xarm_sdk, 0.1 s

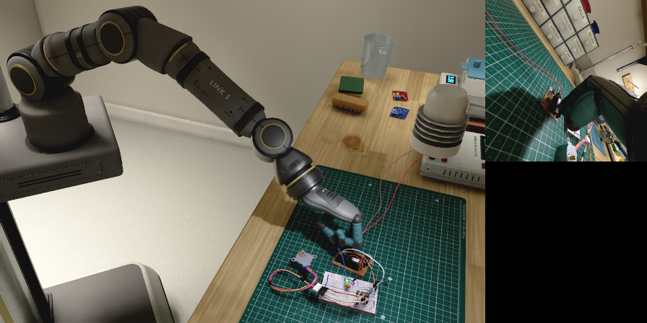R 462 -548 26, 0 -35 -94, 57 -77 29, 0, tips 18 37 68, 15 39 104, 5 37 63. Camera 117 -951 559, 31 76 -58, 93 -38 0
arm.set_servo_cartesian([461.5, -548.5, 25.5, 162.8, 11.5, 32.9])
arm.set_gripper_position(0)
arm.move_thumb(17.9, 37.1, 67.6)
arm.move_index(14.8, 39.1, 104.3)
arm.move_middle(5.1, 36.7, 62.6)

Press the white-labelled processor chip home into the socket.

arm.set_servo_cartesian([461.5, -548.6, 23.1, 162.9, 11.6, 32.9])
arm.move_thumb(17.9, 36.8, 67.6)
arm.move_index(14.7, 40.9, 105.2)
arm.move_middle(5.1, 36.8, 62.6)
